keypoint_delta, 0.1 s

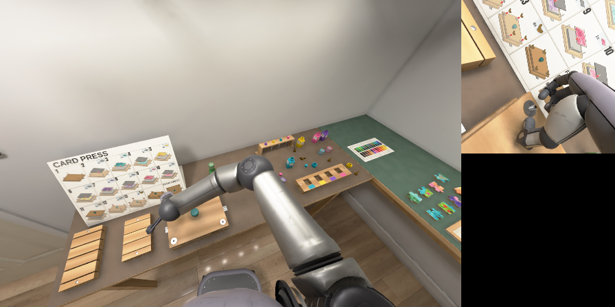R -257 646 264, -2 100 5, -58 -5 81, 20, tips 14 17 90, 14 62 92, 5 37 62, -8 34 55. Base. Head -5 49. Camera 1498, 0 75 66, 100 0 0

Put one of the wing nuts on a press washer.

R500475500497499503503499496t500500500i500500500m500500500r500500500 B500500500
